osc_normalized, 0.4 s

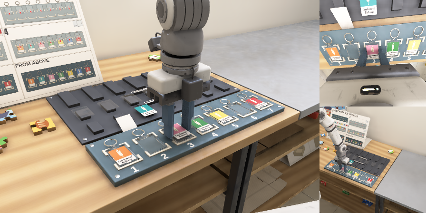R 450 41 17, 0 -2 -100, 36 -93 2, 34. Camera 0 197 317, 85 -23 -47, -24 -97 2

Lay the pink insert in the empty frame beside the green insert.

[0.002, 0.000, -0.006, 0.000, 0.000, 0.000, 0.21]
